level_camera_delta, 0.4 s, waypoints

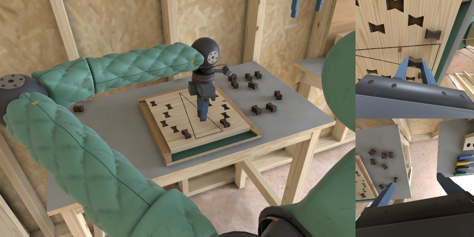R 463 362 1103, 0 100 0, 90 0 44, 110. L 45 565 769, -5 100 -5, 22 -4 -98, 33. Camera 641, -4 61 79, 100 6 0

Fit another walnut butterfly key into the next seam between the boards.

R500499500 L413500475498486501490
